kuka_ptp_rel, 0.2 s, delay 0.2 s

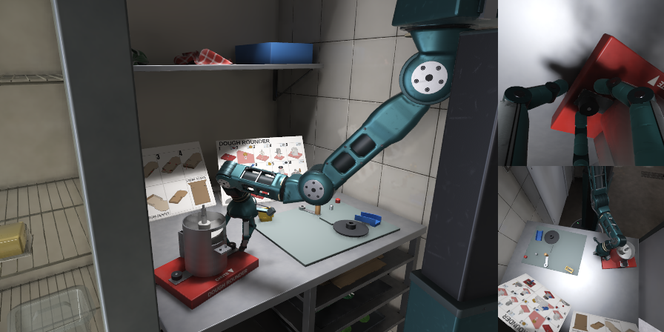R joints -47 33 62 -31 -102 -79, 429 317 56, -7 13 -99, -52 84 14, 47, tips 0 -28 152, 25 14 153, -33 19 155. Torso joints 759. Base. Camera -500 547 601, 92 -26 -29, -28 -96 -1

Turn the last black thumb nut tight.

PTP_REL {A1 -1.63, A2 3.25, A3 -6.28, A4 0.26, A5 1.71, A6 2.97}
GRIP(38.7)
SET_middle({middle_x -1.4, middle_y 0.9, middle_z 1.0})
SET_base({forward -0.2, left 0.0, turn_left -0.10})
